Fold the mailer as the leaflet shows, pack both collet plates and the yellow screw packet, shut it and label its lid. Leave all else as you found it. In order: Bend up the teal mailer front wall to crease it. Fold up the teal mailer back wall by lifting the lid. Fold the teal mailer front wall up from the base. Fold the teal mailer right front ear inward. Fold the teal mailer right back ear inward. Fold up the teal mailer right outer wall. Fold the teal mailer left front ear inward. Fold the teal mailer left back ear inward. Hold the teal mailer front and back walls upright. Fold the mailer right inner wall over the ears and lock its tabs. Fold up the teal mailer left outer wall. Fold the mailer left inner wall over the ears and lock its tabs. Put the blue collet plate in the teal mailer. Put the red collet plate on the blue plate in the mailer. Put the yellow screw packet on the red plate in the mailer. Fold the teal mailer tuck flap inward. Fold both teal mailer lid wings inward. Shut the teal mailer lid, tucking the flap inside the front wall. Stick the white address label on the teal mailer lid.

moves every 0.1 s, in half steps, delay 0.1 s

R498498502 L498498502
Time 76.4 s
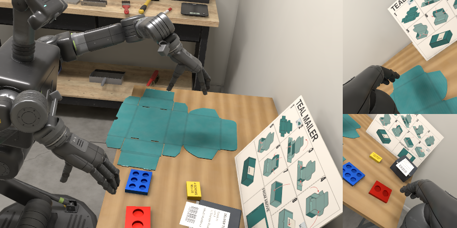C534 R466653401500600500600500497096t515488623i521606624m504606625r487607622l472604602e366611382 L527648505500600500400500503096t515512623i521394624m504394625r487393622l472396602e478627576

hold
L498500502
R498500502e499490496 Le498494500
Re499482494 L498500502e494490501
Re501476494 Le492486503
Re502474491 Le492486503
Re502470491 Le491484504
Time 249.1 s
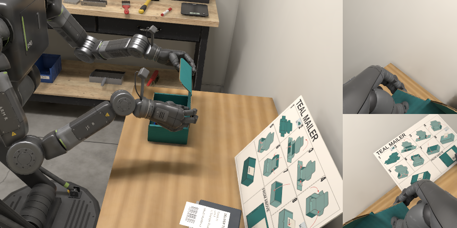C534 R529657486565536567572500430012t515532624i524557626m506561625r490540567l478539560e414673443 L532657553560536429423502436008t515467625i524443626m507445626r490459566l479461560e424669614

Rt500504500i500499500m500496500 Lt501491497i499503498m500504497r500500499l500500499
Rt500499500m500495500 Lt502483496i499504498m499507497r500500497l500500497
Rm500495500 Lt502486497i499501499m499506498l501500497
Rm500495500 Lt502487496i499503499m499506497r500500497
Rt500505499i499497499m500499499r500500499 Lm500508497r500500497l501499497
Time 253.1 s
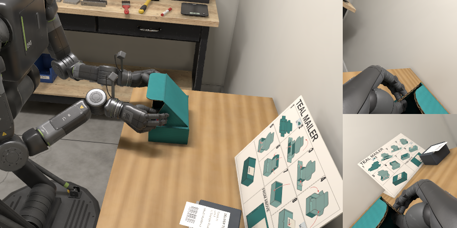C534 R508669495589525539542494409001t517539623i523555625m507554624r490543555l478542551e396682455 L510670545586525455453502412003t514463623i524446625m507446625r490457556l478458551e404682597

Rt496513496m499492497 L498496494t500502500i500498500m500498500
L496496494t500502500i500498500m500497500
L494496496t500505500i500495500m500493500r500500501l500500501
L484496501t501511501i500488500m500485500r500502503l500501504
L472492505t501517501i501481499m500480500r500501503l501503504
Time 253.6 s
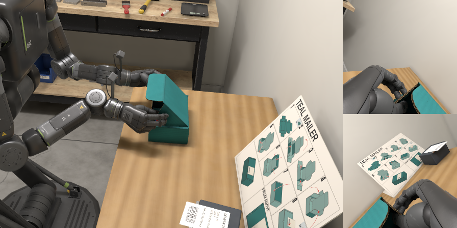C534 R508670495588525539542494409001t516538624i523554625m507554625r490543555l478542551e396682455 L509670545585525453451502413013t514467624i524440626m507440625r490457557l478458551e403682598

L455486520506506508500t501518500i499480499m500482500r500502506l500501504
L446478535513516515500t500511500i499488500m500490500e478484573
L456468550523530525500i499496500r500500504l500500502e507464610
L477466557530540533500t500502500r500500502l501500502e541442630
Rt497514494i499489496 L493462556536544536500r500500502e565422631
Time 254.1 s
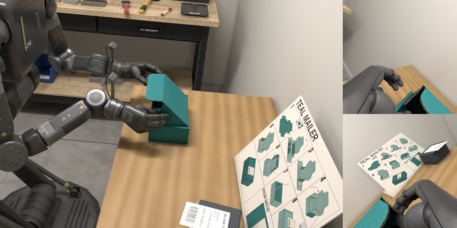C534 R508670495588525539542494409001t516538624i523554625m507554625r490543555l478542551e396682455 L498666552575539446441504420050t515485624i523420625m507421625r490459563l478460556e402677616

L498460548540546536500r500500502l500500502
L501450524544546530500r500500502l500500502
L502436498549544522500
L506418458554540507500r500501501
L508408425556538493500l501501501
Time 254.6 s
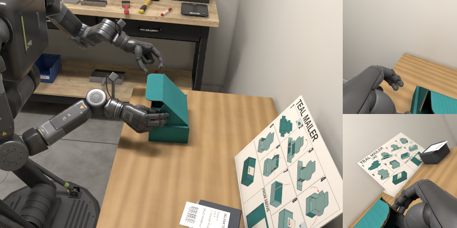C534 R508670496588526539542494409000t516538623i524554625m507553625r490543555l478542551e396682455 L497655558542573446415511448051t515486624i523420625m507421625r490459566l478460559e423658632

L513416395553536485500e638456417
L516434381549532484500e625456400
L518460369543526486500e607462389
L517482367535522488500e582470386
Ri497491496m499495497 L516510381526518491500
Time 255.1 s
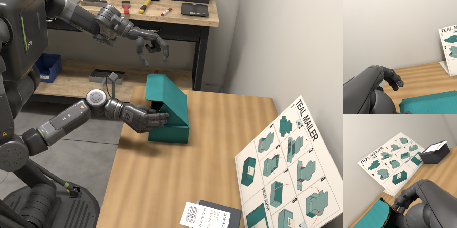C534 R508670495588526539542494409000t516538624i524553625m507553625r490543555l478542551e396682455 L499641537539586466408533479051t515486624i523420625m507421625r490460566l479461560e447650614

L515530405520512493500
L513548437510508496500
L512556465
L507544488
hold
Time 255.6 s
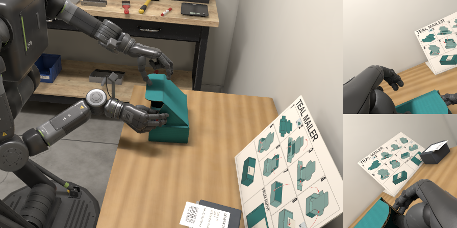C534 R508670496588525540542494410000t515538623i523554625m507553624r490543555l478542551e396682455 L503650516540588476409540493051t515486624i523420625m507421625r490460566l479461560e452651598

hold
hold
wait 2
L500500500
L502500498t501500500
hold
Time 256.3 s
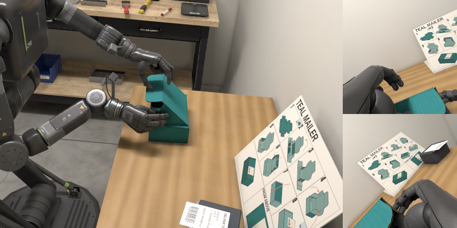C534 R508670496588526540542494410000t515538623i523554625m507553624r490543555l478542551e396682455 L503651516540588475409540493051t515486624i523420625m507421625r490460566l479461560e452651598

L502500500
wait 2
R500494496502500500500t498508497i499494498m499497499 L500500500
R500486494504502502500t500501500i500499500m500499500 Lt500500501
R498488494t500499500i500501500m500501500
R496494500502500500500t501499500i500502500m501503500
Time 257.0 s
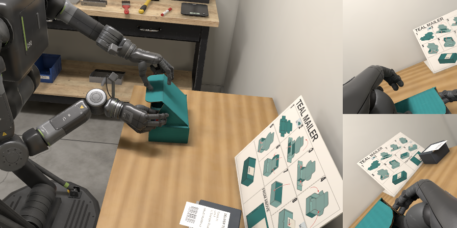C534 R508669495588525539541495409001t515537624i524553625m506552624r490543555l478542551e396682455 L504651516540588475409540493050t516485624i523420625m507421625r490460566l479461560e452651598

Rt501499499i500503500m500504500 Lt498501500
R494500500t500499499i500503500m500504500
R494500500t500492500i500510500m500510500r500499502l500499501
R490498500t500486501i500515500m500515501r500498506l501498505
R480496499t500482501i500519500m500519501r500498504l500498504
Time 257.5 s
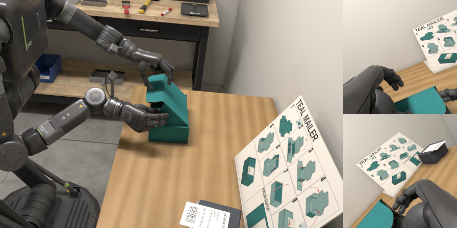C534 R508669495589525539541496409014t515531623i524561625m507560624r490542556l478541551e395682455 L504651516540588475409540493050t515485625i523420625m507421625r490460566l479461560e452651598

R470492491500498500500t500481501i500519501m500520501r500500505l501498504 Lt499502499
R457488476494490506500t500481500i500519500m500519500r500499505l501498503e473490445
R456484458489478515500t500481500i500518500m500518500e479474401
R475484443481462525500t500481500i500517500m500518500l500500502e507446357 Lt499501500
R503486436478452533500t500482498i500516499m500518500r500500502l500500501e536414334
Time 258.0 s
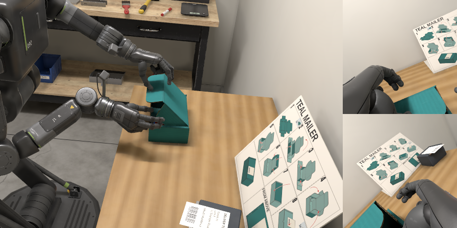C534 R499667490583532546550495413073t515502625i524590626m507590625r490540564l479538557e390678439 L504651516540588475409540493051t515486624i523420625m507421625r490460566l479461560e452652598

R523488433476446535500i500512499m500514500e556382329
R527490437474444535500i500507499l500501501
R531496442471442529500
R534500454469440522500l500501501
R540506468469438512500
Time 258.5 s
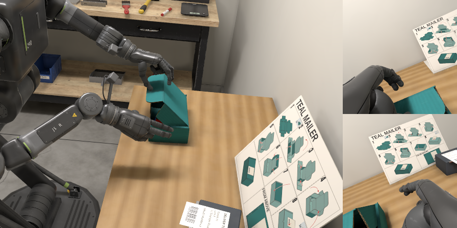C534 R503667476545562564583496445096t515488623i524606624m507607626r490540566l478539559e403649406 L504651516540588475409540493052t514486624i523420625m507421625r490460566l479461560e452651598

R547510482470438499500
R552516493472436491500
R554518499471436485500 Lt501500501
R552518503473440483500
R548516504473446483500
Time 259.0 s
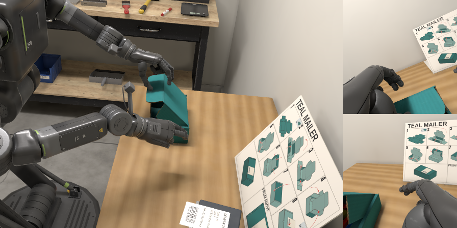C534 R513671472515577562599486494096t515488623i524605624m507607626r490540566l478539559e417633403 L504651516540588475409540493052t514487624i523420625m507421625r490460566l479461560e452651598

R546518506473446485500 Lt501499500
R548518508473442483500
R548518508471438483500
R550518508471436481500
R549520512471436481500
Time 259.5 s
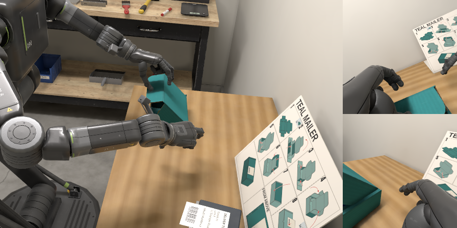C534 R525676472499588547588478543096t515488623i524605624m507607626r490540566l478539559e433636416 L504651516540588475409540493051t515486625i523420625m507421625r490460566l479461560e452651598

R547524518471436481500
R536526538475448485500
R519530567481464489500
R502534588490482495500e529504553
R493532596
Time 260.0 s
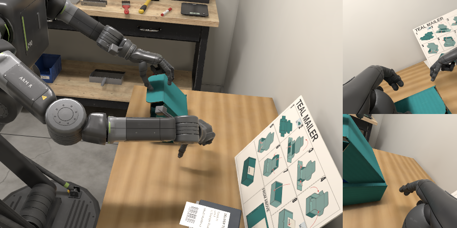C534 R533683480494596528559480578096t515488623i524605624m507607626r490540566l478539559e449635435 L504651516540588475409540493051t515486625i523420625m507421625r490460566l479461560e452651598

R482526581
R469516558
R467508530 Lt500499499
R479500511
hold
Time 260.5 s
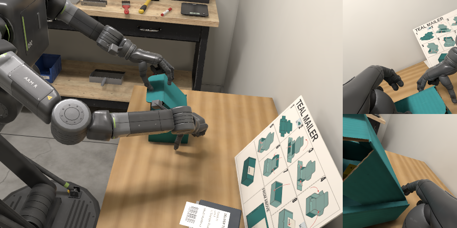C534 R528688495494596527558481579096t515488623i524605624m507607626r490540566l478539559e447638435 L504651516540588475409540493050t516485624i523420625m507421625r490460566l479461560e452651598

hold
Lt499501500
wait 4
Lt499501501
hold
hold
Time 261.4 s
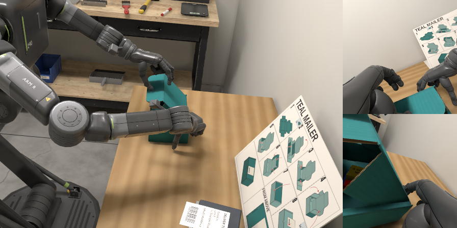C534 R528688495494596527558481579096t515488623i524605624m507607626r490540566l478539559e447638435 L504651516540588475409540493050t516485624i523420625m507421625r490460566l479461560e452651598

hold
Lt498501500
hold
Lt498502500
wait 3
L498498502496496502500
L498500502494494504500
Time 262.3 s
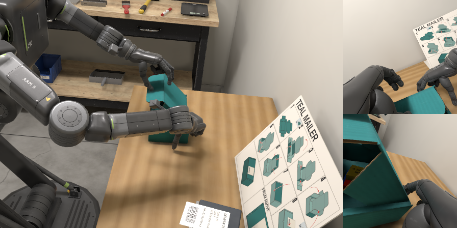C534 R528688495494596527558481579096t515488623i524605624m507607626r490540566l478539559e447638435 L504651516540588475409540493050t515485625i523420625m507421625r490460566l479461560e452651598

L498512502494492504500e498504496
L498524504496492502500
L500534504498492500500
L502536504500494500500t501502499
L506534502
